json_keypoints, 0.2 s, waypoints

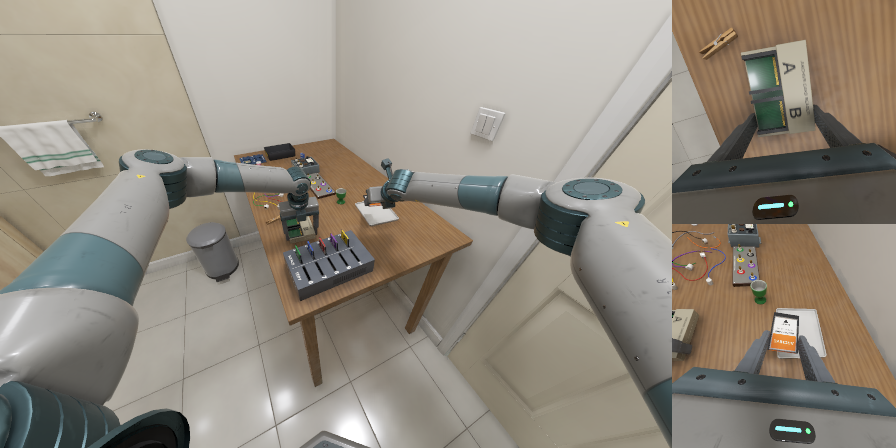R 867 71 128, 65 31 -69, 42 -91 -1, 53. L 731 327 20, 14 10 -98, 55 -84 -1, 100. Camera 140 24 614, 74 20 -64, 26 -96 0
{"right": {"points": [788.6, 33.7, 210.8, 851.9, 103.6, 128.2, 882.4, 37.6, 127.7]}, "left": {"points": [714.0, 314.8, 138.3, 763.9, 276.7, 19.8, 698.5, 376.9, 20.5]}}

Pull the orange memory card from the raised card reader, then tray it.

{"right": {"points": [840.2, 18.1, 173.1, 907.1, 82.0, 90.4, 932.1, 24.1, 90.0]}, "left": {"points": [713.1, 314.6, 135.8, 760.7, 280.7, 17.5, 700.7, 372.4, 17.9]}}
